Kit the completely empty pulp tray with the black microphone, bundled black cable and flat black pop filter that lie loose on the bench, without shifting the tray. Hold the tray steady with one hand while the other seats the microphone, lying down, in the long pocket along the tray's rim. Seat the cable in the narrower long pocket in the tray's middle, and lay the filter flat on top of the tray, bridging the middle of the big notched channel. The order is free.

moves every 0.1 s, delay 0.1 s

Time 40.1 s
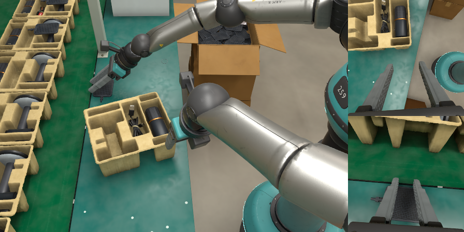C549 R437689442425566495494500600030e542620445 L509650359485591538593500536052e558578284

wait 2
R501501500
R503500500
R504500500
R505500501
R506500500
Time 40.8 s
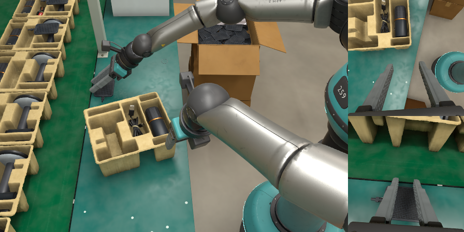C549 R438689442425566496494500600030e543618447 L509650359485591538593500536052e558578284

R507501501
R506501501
R506502500
R507502500
R508502500
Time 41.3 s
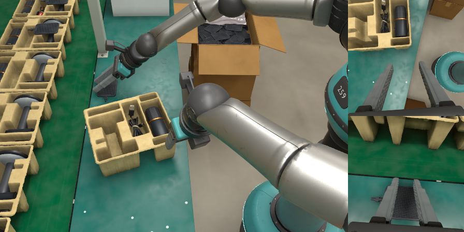C549 R441689442425566495494500600030e543615450 L509650359485591538593500536052e558578284

R507502500
R507502500
R506502501
R504502500
hold
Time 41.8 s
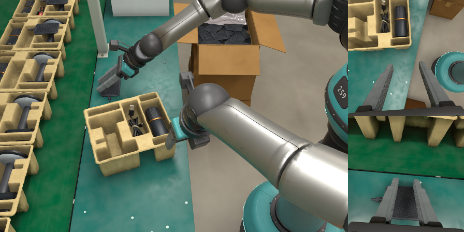C549 R443689443425566495494500600030e546615454 L509650359485591538593500536052e558578284

hold
R502502500
R504502500
R505502500
R506502500
R507502501
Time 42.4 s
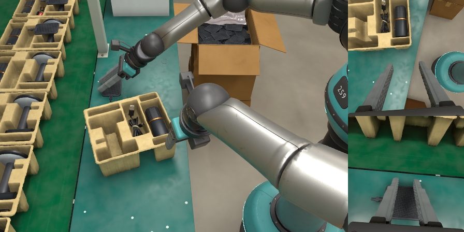C549 R445689443425566495494500600030e547615456 L509650359485591538593500536052e558578284

R508502501
R507502500
R507502500
R507502500
R507502501
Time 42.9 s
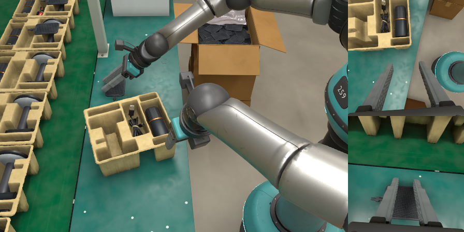C549 R448689443425566495494500600030e550616460 L509650359485591538593500536052e558578284

R507502501
R507502500
R507502500
R507502500
R507502501
